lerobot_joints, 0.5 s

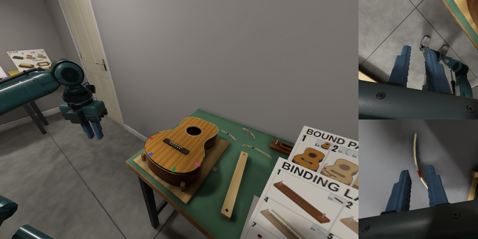R joints 69 81 -98 48 -71 66 64, 324 -714 39, 1 0 -100, 98 -20 1, 22. L joints 88 83 -74 112 96 -103 -138, 369 410 256, 0 -1 -100, 22 -97 1, 22. Torso joints 474. Base. Camera 114 27 561, 79 26 -56, 31 -95 0
{"right_j1.pos": 68.7, "right_j2.pos": 81.0, "right_j3.pos": -98.4, "right_j4.pos": 47.6, "right_j5.pos": -71.1, "right_j6.pos": 66.0, "right_j7.pos": 64.3, "right_grip.pos": 20, "left_j1.pos": 88.1, "left_j2.pos": 83.4, "left_j3.pos": -73.7, "left_j4.pos": 111.6, "left_j5.pos": 95.7, "left_j6.pos": -103.5, "left_j7.pos": -138.1, "left_grip.pos": 20, "t1.pos": 473.7, "forward.pos": 0.0, "left.pos": 0.0, "turn_left.pos": 0.0}

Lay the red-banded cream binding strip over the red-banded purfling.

{"right_j1.pos": 65.8, "right_j2.pos": 79.5, "right_j3.pos": -99.0, "right_j4.pos": 46.8, "right_j5.pos": -68.9, "right_j6.pos": 63.2, "right_j7.pos": 67.0, "right_grip.pos": 20, "left_j1.pos": 88.1, "left_j2.pos": 83.4, "left_j3.pos": -73.7, "left_j4.pos": 111.6, "left_j5.pos": 95.8, "left_j6.pos": -103.5, "left_j7.pos": -138.1, "left_grip.pos": 20, "t1.pos": 473.7, "forward.pos": 0.0, "left.pos": 0.0, "turn_left.pos": 0.0}
